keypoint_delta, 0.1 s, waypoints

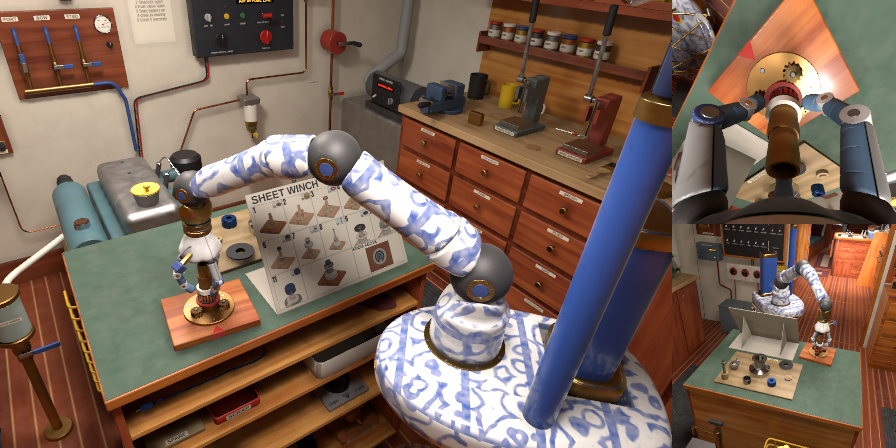R -280 697 839, 0 100 0, -73 0 69, 48, tips 0 -32 146, 28 16 146, -27 16 146. Base. Camera 793, 2 53 85, 100 -3 0

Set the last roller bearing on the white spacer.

R501489499494501505501500499t500500500i500500500m500499500 B501501500
